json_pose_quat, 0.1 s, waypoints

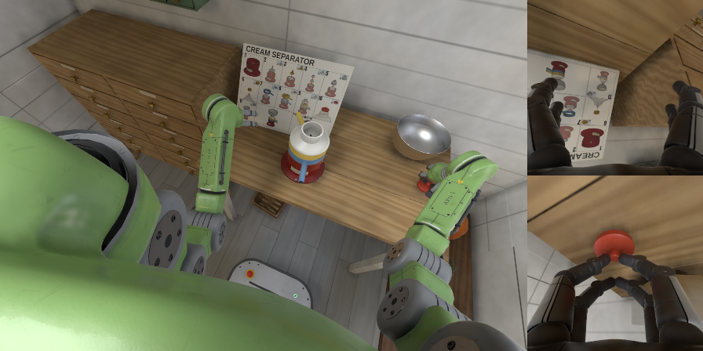R 674 -400 41, 45 -18 -88, 37 93 0, 9, tips 18 -13 146, 18 12 146, -18 6 143, -18 -7 143. L 575 356 133, 59 26 -77, -40 92 0, 126, tips 19 83 141, 18 -83 141, -18 -83 141, -18 83 141. Base. Camera 94 26 735, 44 19 -88, 40 -92 0
{"right": {"position": [0.674, -0.400, 0.041], "rotation": [0.245, 0.184, 0.951, -0.049], "gripper": 0.009, "thumb": [0.018, -0.013, 0.146], "index": [0.018, 0.012, 0.146], "middle": [-0.018, 0.006, 0.143], "ring": [-0.018, -0.007, 0.143]}, "left": {"position": [0.575, 0.356, 0.133], "rotation": [0.332, -0.190, 0.921, 0.071], "gripper": 0.126, "thumb": [0.019, 0.083, 0.141], "index": [0.018, -0.083, 0.141], "middle": [-0.018, -0.083, 0.141], "ring": [-0.018, 0.083, 0.141]}, "base": [0.000, 0.000, 0.000]}

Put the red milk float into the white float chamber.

{"right": {"position": [0.674, -0.401, 0.054], "rotation": [0.245, 0.182, 0.951, -0.049], "gripper": 0.000, "thumb": [0.018, -0.005, 0.143], "index": [0.018, 0.001, 0.141], "middle": [-0.018, 0.001, 0.142], "ring": [-0.018, -0.002, 0.141]}, "left": {"position": [0.575, 0.357, 0.133], "thumb": [0.019, 0.084, 0.141], "middle": [-0.018, -0.084, 0.141], "ring": [-0.018, 0.084, 0.141]}, "base": [-0.001, 0.000, 0.000]}
